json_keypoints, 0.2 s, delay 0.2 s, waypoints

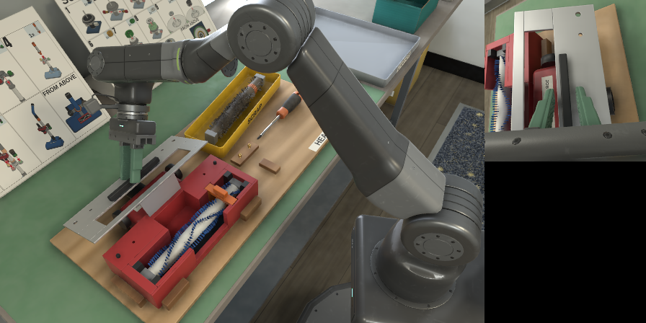R 666 -55 963, -2 65 -76, 83 -41 -37, 28. Base. Camera 306 434 1600, 15 -66 -74, -98 -19 -3
{"arm": {"points": [668.5, -132.6, 1054.2, 645.8, -44.8, 972.1, 685.6, -64.3, 954.2]}, "base": [0.0, 0.0, 0.000]}

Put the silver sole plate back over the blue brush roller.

{"arm": {"points": [669.2, -132.8, 1055.2, 658.0, -50.7, 967.9, 674.6, -58.9, 960.4]}, "base": [0.0, 0.5, 0.000]}
